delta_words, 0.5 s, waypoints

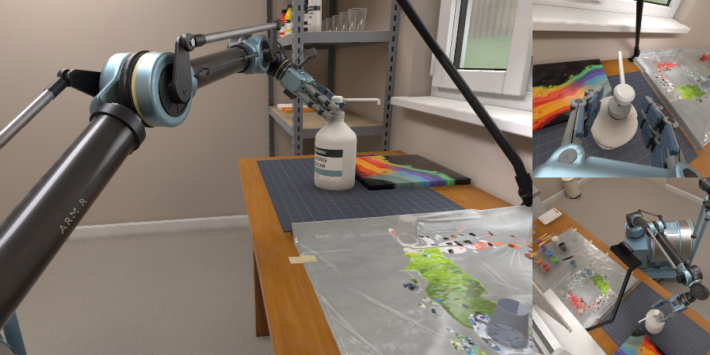R 181 127 1027, 75 58 -32, -40 0 -92, 70. Camera 353, -1 30 95, 100 2 0

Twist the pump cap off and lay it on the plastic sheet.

R right 8 up 6 near 4 cw 2 tipright 1
